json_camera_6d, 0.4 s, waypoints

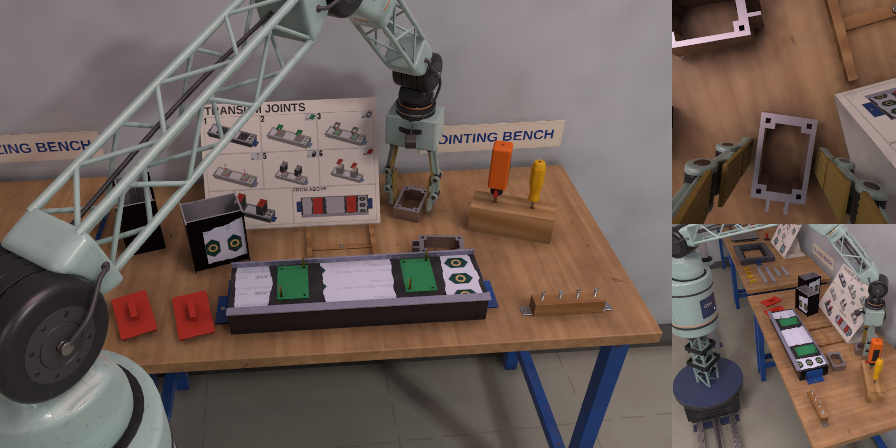R 187 -66 1640, 3 79 61, -93 -19 30, 80. Base. Camera 993, -3 -79 -61
{"arm": {"position": [0.187, -0.066, 1.640], "rotation": [-0.354, 0.579, -0.734, -0.935, -0.194, 0.298], "gripper": 0.080}, "base": [0.000, 0.000, 0.000]}

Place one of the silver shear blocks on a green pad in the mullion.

{"arm": {"position": [0.187, -0.067, 1.640], "rotation": [-0.342, 0.582, -0.737, -0.939, -0.192, 0.284], "gripper": 0.055}, "base": [0.000, 0.000, 0.000]}
